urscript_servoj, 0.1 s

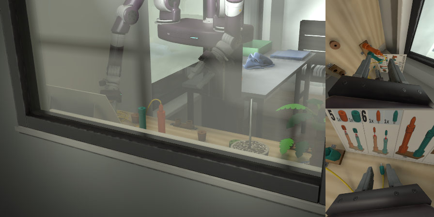R joints 9 58 74 36 -59 -30 -161, 492 -161 72, 50 35 -79, 56 -83 -2, 38. L joints 43 25 53 124 -50 -60 -112, 335 242 282, 69 -26 -67, 63 -23 74, 49. Torso joints 982. Base. Camera 1567 1337 766, -65 -68 -34, -72 70 -3
servoj([0.1592, 1.0156, 1.2856, 0.6204, -1.0353, -0.5206, -2.8047]) # right
rq_move(153) # right
servoj([0.7507, 0.4411, 0.9232, 2.1572, -0.8708, -1.0452, -1.9564]) # left
rq_move(122) # left
set_torso([0.982])
set_base([0.000, 0.000, 0.0000])

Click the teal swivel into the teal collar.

servoj([0.1716, 1.0396, 1.2748, 0.6046, -1.0438, -0.5207, -2.8138]) # right
set_base([0.000, 0.000, -0.0004])
